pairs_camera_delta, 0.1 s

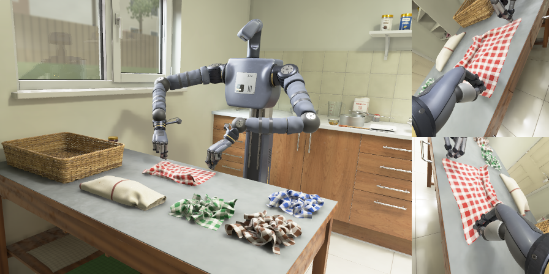R -214 100 1569, -4 98 20, 22 21 -95, 0, tips 16 51 121, 25 49 125, 5 40 120, -9 40 59, -21 40 53. L 42 137 1440, -4 98 21, 94 -3 35, 0, tips 14 -56 120, 23 -55 124, 5 -60 123, -10 -43 57, -22 -42 52. Base. Camera 463, 4 -98 -21

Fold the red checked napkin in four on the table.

R: position x=-1 y=-4 z=-1 rotation rx=-0.2 ry=+5.4 rz=+1.1 grip=+42 thumb thumb_x=+0 thumb_y=-34 thumb_z=+4 index index_x=-1 index_y=+31 index_z=+1 middle middle_x=+2 middle_y=+43 middle_z=+7 ring ring_x=+0 ring_y=-1 ring_z=+5 little little_x=+0 little_y=-1 little_z=+3 | L: position x=-3 y=-3 z=-3 rotation rx=+0.2 ry=-4.9 rz=-1.0 grip=+45 thumb thumb_x=+1 thumb_y=+42 thumb_z=+4 index index_x=+2 index_y=-27 index_z=+2 middle middle_x=+1 middle_y=-22 middle_z=+3 ring ring_x=+0 ring_y=+3 ring_z=+9 little little_x=+1 little_y=+2 little_z=+7 | base forward=+0 left=+0 turn_left=+0.0
